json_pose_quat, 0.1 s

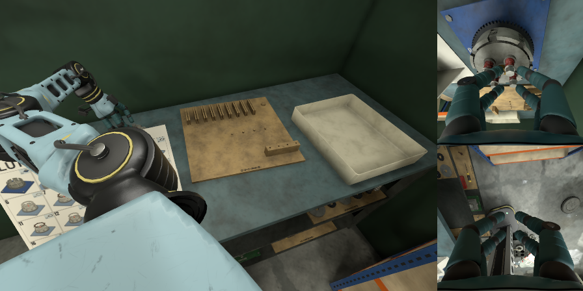R 433 -259 273, 0 0 -100, -30 -95 0, 15, tips 19 -16 131, 19 15 131, -19 16 131, -19 -16 131. L 91 721 121, 35 -15 -92, 40 92 0, 21, tips 19 18 131, 19 -19 131, -19 -18 131, -19 18 131. Base. Head 58 49. Camera 92 68 641, 34 56 -75, 85 -52 0
{"right": {"position": [0.433, -0.259, 0.273], "rotation": [0.001, 0.989, -0.150, 0.001], "gripper": 0.015, "thumb": [0.019, -0.016, 0.131], "index": [0.019, 0.015, 0.131], "middle": [-0.019, 0.016, 0.131], "ring": [-0.019, -0.016, 0.131]}, "left": {"position": [0.091, 0.721, 0.121], "rotation": [0.190, 0.200, 0.960, -0.040], "gripper": 0.021, "thumb": [0.019, 0.018, 0.131], "index": [0.019, -0.019, 0.131], "middle": [-0.019, -0.018, 0.131], "ring": [-0.019, 0.018, 0.131]}, "base": [0.000, 0.000, 0.000], "head": [1.020, 0.850]}

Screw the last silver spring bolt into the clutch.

{"right": {"position": [0.433, -0.258, 0.274], "thumb": [0.019, -0.016, 0.130], "ring": [-0.019, -0.015, 0.130]}, "left": {"position": [0.092, 0.732, 0.124], "rotation": [0.197, -0.157, 0.967, 0.034], "index": [0.019, -0.018, 0.131]}, "head": [1.019, 0.850]}
